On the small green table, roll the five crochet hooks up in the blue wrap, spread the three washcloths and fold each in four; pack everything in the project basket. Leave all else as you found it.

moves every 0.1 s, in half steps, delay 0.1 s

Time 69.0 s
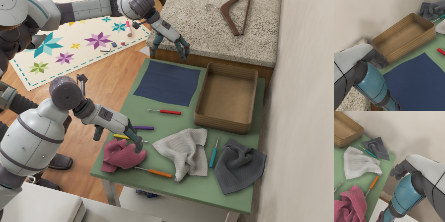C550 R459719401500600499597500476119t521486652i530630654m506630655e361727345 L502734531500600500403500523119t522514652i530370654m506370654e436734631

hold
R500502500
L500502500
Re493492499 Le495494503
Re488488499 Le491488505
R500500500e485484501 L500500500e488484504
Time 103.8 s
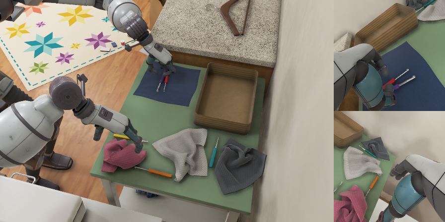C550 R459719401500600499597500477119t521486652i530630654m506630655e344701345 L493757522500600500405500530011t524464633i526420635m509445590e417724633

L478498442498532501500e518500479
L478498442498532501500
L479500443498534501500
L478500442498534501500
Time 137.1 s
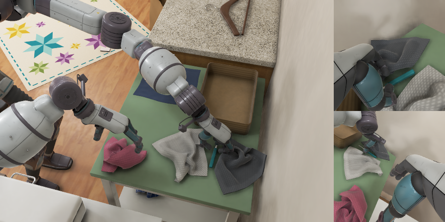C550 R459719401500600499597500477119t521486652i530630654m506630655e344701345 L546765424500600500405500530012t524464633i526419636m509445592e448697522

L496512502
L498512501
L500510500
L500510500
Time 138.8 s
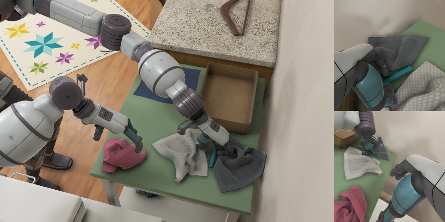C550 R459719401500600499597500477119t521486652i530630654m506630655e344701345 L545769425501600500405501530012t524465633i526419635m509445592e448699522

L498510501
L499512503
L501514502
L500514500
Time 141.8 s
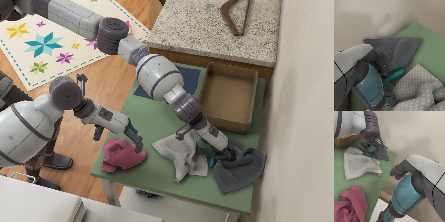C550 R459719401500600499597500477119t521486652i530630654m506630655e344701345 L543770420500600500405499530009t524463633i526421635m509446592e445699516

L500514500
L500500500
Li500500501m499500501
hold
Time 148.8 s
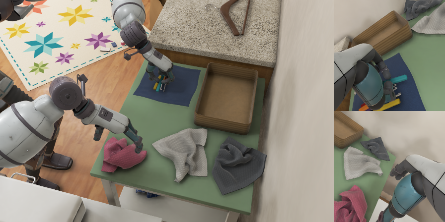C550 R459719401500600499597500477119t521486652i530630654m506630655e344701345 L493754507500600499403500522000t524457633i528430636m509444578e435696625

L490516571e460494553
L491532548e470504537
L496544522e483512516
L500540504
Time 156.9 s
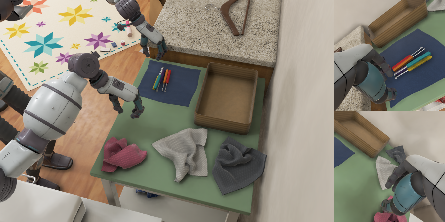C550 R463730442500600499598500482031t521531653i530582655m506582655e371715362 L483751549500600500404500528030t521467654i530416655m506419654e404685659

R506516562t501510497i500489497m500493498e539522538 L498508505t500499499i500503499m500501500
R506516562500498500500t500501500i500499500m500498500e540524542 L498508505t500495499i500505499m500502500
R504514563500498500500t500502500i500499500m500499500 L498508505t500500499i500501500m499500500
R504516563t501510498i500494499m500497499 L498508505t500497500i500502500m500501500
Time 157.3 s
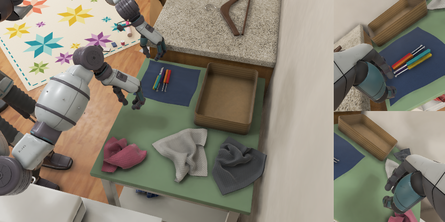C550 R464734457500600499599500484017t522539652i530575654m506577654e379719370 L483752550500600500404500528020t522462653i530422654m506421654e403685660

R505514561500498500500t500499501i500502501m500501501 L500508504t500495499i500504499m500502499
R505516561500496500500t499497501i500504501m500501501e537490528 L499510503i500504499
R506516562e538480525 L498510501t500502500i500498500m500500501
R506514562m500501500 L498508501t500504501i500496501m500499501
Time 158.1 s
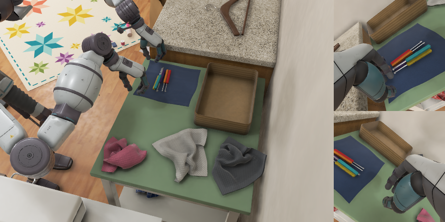C550 R466740482500600500599500487020t521538653i530578655m506578655e396717384 L482756552500600500404500528020t522462653i530422654m506422655e402686660

R506516562500498500500e538478534 L499510503
R505518561502496499500e534482534 L501510502
R504522559502496499500e527502538 L498510501
R503532553 L498510501
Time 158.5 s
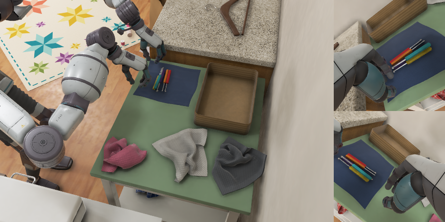C550 R468744497500600500600500490020t521538653i530578655m506578655e404713392 L482759552500600500404500528020t522462653i530422655m506422655e402686660

R505538547 L500508500
R505550538 L498510501
R502554533 L498510501
R502552524 L498508501
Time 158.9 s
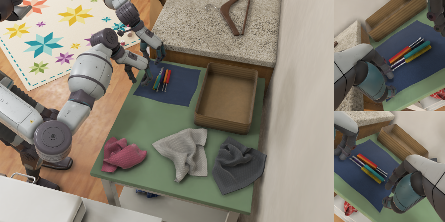C550 R469752506500600500600500491020t521538653i530578655m506578655e408717400 L482760552500600500404500528020t522462653i530422655m506422655e402687660

R501544520 L500506500
R500532513 L500504500
R500520509
L500502500
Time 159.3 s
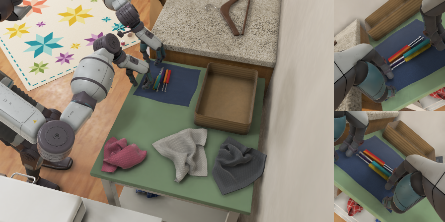C550 R469762510500600500600500491020t521538653i530578655m506578655e408722404 L482762552500600500404500528020t522462653i530422655m506422655e402687660

hold
R500500500
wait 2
R502502499 L501502502
R503506496 L503506501
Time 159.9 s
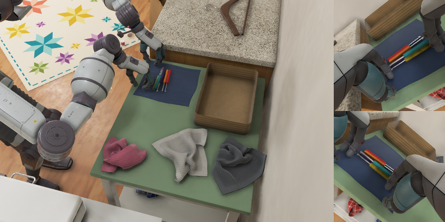C550 R469762511500600500600500491020t521538653i530578655m506578655e408722404 L482762552500600500404500528020t522462653i530422655m506422655e402687660

R503510496e493510499 L503510501
R501510497 L502510499
R502510499 L502510499
R502508499 L502510499
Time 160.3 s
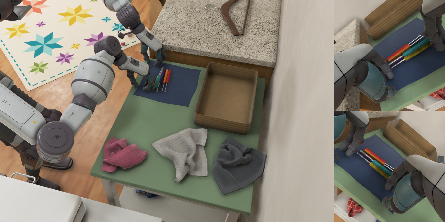C550 R469764510500600500600500491020t521538653i530578655m506578655e407724404 L482764552500600500404500528020t522462653i530422655m506422655e402688660

R502506499
hold
hold
hold
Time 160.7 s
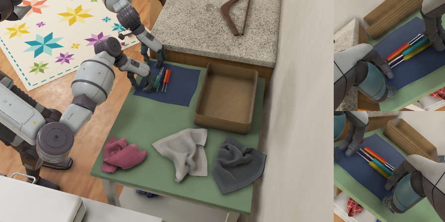C550 R470765510500600500600500491020t521538653i530578655m506578655e406724404 L483765552500600500404500528020t522462653i530422655m506422655e402688660

hold
R500502500 L500502500
R500504500 L500504500
R500506500 L500506500
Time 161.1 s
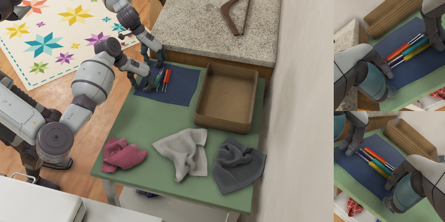C550 R470765510500600500600500491020t521538653i530578655m506578655e406724404 L483765552500600500404500528020t522462653i530422655m506422655e402688660

R500506500 L500506500
R500506500 L500506500
R500506500 Lm500499500
R502506499
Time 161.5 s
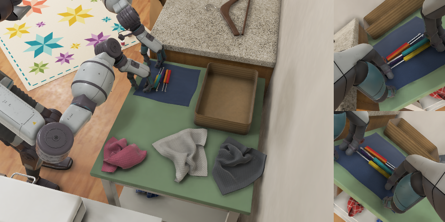C550 R470766510500600500600500491020t521538653i530578655m506578655e406725404 L483765552500600500404500528020t521462653i530422654m506422654e402689660

hold
R500506500
Li501500500
hold
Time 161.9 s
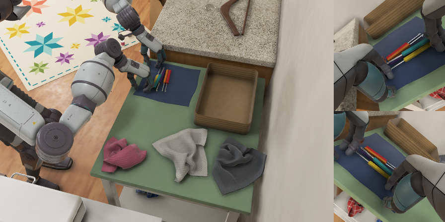C550 R470766510500600500600500490020t521538653i530578655m506578654e406725404 L483766552500600500404500528020t521462653i530422654m506422654e402689660

hold
Rm500499500 L500506500
Rt500501500i500499500 Lt500499500
Rt501508498i500495498m500497499 Lt501491498i499505499m500503499
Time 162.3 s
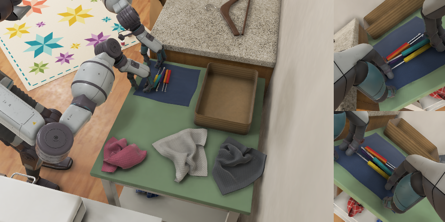C550 R470766510500600500600500490020t521538653i530578655m506578654e406725404 L483766552500600500404500528020t522462653i530422654m506422654e402689660

Rt501515496i500490497m500495498 Lt501482495i499511497m500506498
Rt502518495i500489497m500495498 Lt502479493i499514495m500507497
Rt502516495i500490497m500495498 Lt501485494m500506498
R500504500i500492498m500496499 Lt501490497i500507498
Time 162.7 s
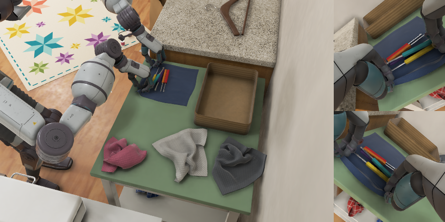C550 R470767510500600500600500491000t522551650i530569652m506573652e406725404 L483766552500600500404500528000t523448649i529431652m506428652e402689660

Rt501509497 L500504500t501491497
Rt501508498i499493498 Lm500501500
R500506500t501505499i499494499m500499501 L500506500t501493498i500507498m500501501
Rt501502500i500496499m500500501 Lt500495499i500505499
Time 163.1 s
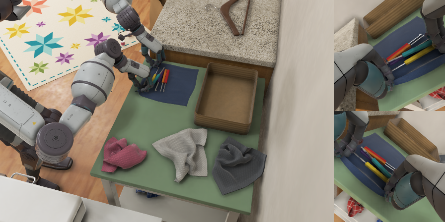C550 R470767510500600500600500491000t522553650i530569653m506569652e406725404 L483766552500600500404500528000t523447649i530431652m506431651e402689660

Lt501492498i500507498m500501500
Ri500496499m500499501 Li500508498m500502500
Rt501509497i499492497m500497499 Lt501487495i500511496m500503499
Rt502511496i499491497m500496499 L500506500m500503499
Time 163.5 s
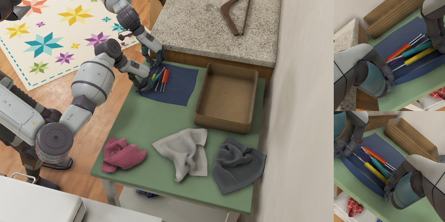C550 R470767510500600500600500490000t522552650i530568653m506569653e406725404 L483766552500600500404500528000t522447650i530431653m506432652e402689660

Rt502514495i500489496m500496498 Lt501486495i499511496m500503499
Ri500489496
Rt502513495i500489496 Li499512496
Rm501496498 Lm500502500
Ri499488495 L501506502t502486494i500513495m500503499
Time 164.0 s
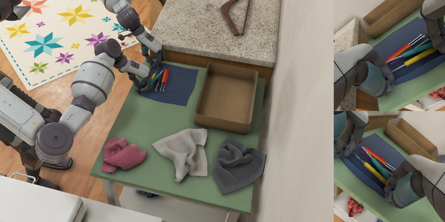C550 R470767510500600500600500490000t522555650i530567653m506567653e406725404 L482766552500600500404500528000t522447651i529431653m506434652e402689660

Lt502485494
hold
L500506500
hold
R501504497 L500504500
R501500497 L500500500
R502496499 L502494499
R504490498 L504488498i499513495
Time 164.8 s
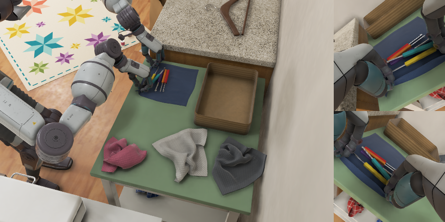C550 R470767510500600500600500491000t522555650i530567653m506567653e406725404 L483766552500600500404500528000t522446651i530432654m506435652e402689660

R504484498 L504484498
R504482498 L504484500
R504484500 L504486500
R506486499 L506488499
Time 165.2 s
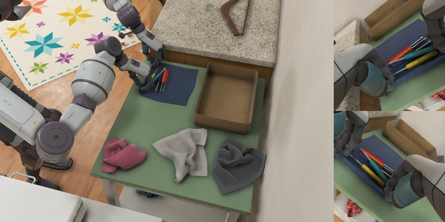C550 R470764509500600500600500490000t522555650i530567653m506567653e407723404 L483763552500600500404500528000t522447651i530432654m506435652e402688660

R508486498 L508488498
R510486497 L510486497
R511488499 L510486497
R511488499 L510488497
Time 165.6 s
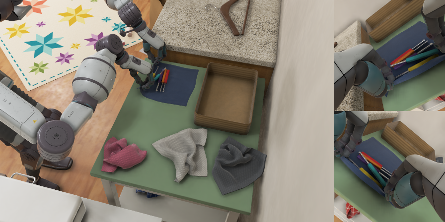C550 R472761509500600500600500491000t522555650i530567653m506567653e408721404 L485760552500600500404500528000t522447651i530432654m506435652e403688659

R511488499 L512488496
R512488496500498500500 L512488496
R512490496 L512490498
R512490496 L511490499
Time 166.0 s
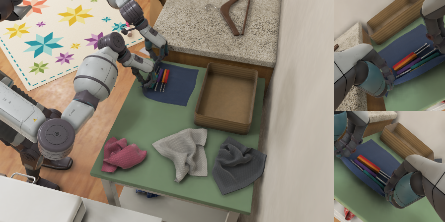C550 R474758509500600500600500491000t522555650i530567653m506567653e409719404 L487758551500600500404500528000t522447651i530432654m506435652e404687658

R511490499 L508492498
R508492498 L506494499
R504496500 L504496500
hold
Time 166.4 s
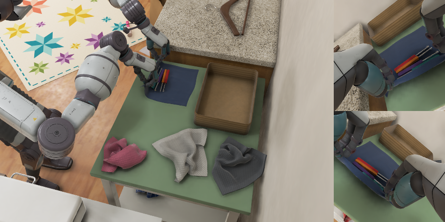C550 R477756508500600500600500491000t522555650i530567653m506567653e409718404 L489756551500600500404500528000t522447651i530432654m506435652e406687658

hold
hold
L500500500
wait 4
R502498499 L502498499
R504496498 L504496500
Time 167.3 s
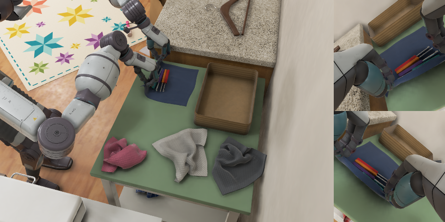C550 R477756508500600500600500491000t522555650i530567653m506567653e410718404 L489755551500600500404500528000t522447651i530432654m506435652e406687658

R508492498 L506494499
R508492498500502500500 L508492498
R508492498 L510490497
R511492499 L510492497
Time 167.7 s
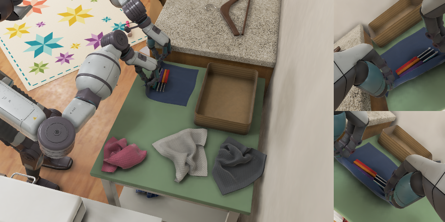C550 R478755508500600500600500491000t522555650i530567653m506567653e410717404 L491754550500600500404500528000t522447651i530432654m506435652e406687657

R511492499 L510492497
R511494499 L511494499
R512496496 L512496498
R512496496 L512496496
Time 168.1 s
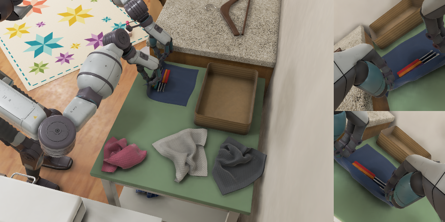C550 R480753507500600500600500490000t522555650i530567653m506567653e411716404 L493752550500600500404500528000t522447651i530432654m506435652e408687656

R512496496 L512496496
R512496498e502502504 L512498498
R511498499 L509498500
R508500498 L506500499
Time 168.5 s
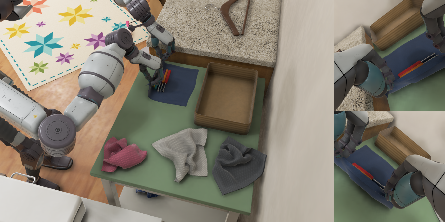C550 R483752507500600500600500490000t522555650i530567653m506567653e411715404 L495752549500600500404500528000t522447651i530432654m506435652e409688655

hold
L502500499502500499500
hold
hold
